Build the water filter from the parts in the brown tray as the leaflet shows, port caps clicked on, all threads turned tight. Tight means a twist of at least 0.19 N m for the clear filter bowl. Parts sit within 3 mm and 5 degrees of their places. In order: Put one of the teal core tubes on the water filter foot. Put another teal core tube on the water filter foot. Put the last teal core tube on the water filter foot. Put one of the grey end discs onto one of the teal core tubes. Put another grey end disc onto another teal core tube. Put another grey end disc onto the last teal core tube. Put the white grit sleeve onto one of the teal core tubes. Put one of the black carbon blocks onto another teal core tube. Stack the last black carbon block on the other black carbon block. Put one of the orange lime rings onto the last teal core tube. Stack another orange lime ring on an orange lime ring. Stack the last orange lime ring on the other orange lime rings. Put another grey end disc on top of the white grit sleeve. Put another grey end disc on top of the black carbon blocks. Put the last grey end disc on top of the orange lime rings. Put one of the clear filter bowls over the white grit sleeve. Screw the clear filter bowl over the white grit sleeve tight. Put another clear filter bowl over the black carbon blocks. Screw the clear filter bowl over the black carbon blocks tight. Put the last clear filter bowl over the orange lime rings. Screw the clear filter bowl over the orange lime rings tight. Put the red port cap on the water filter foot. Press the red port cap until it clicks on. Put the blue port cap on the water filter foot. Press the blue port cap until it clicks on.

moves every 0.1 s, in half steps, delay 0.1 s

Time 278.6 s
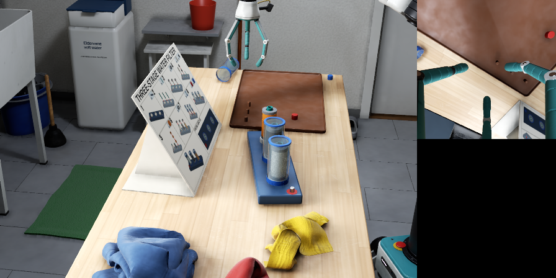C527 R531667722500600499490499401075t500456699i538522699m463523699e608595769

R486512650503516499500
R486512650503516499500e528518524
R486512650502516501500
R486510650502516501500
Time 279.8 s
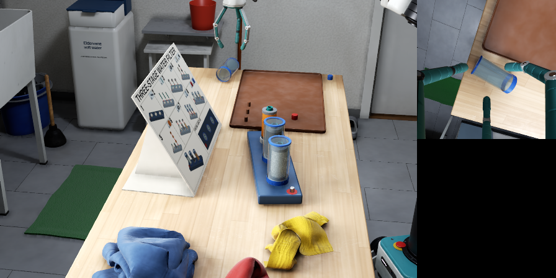C527 R525676790500600499468499405075t500456699i538522699m462522699e614604775

R501538521
R504524506
hold
hold
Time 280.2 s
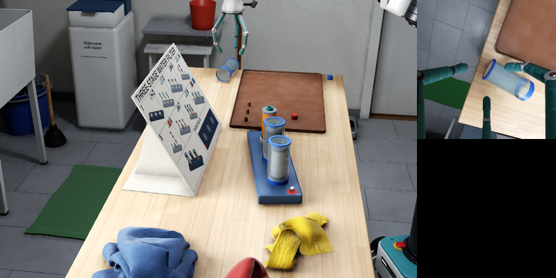C527 R524683796500600499468499405075t500456699i538522699m462522699e612607774

hold
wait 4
R504494495
hold
hold
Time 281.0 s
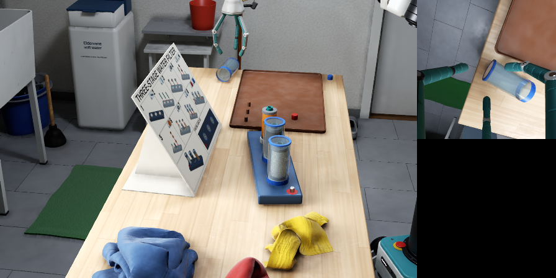C527 R524684796500600500468500405075t500456699i538522699m462522699e612607774

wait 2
R506506496500502500500
R507518494502504501500
R509534495
R506546496
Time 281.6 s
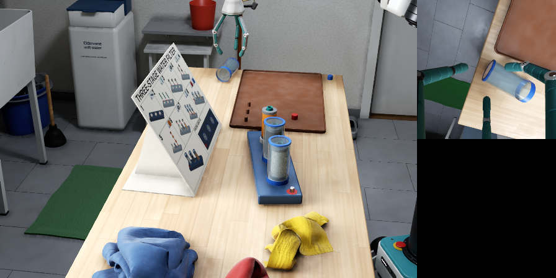C527 R524685796500600500467500406075t500456699i538522699m462522699e613608775

R505550498
R503548497
R505540498
R505528498
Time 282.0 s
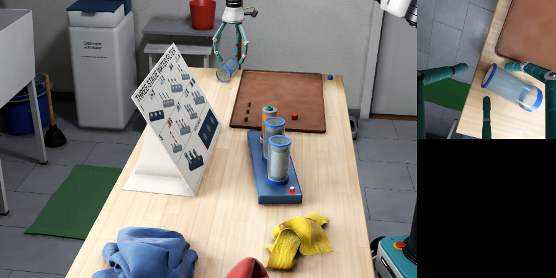C527 R525692795500600500466500406075t500456699i538522699m462522699e613610775

R505516498
hold
hold
R503498497
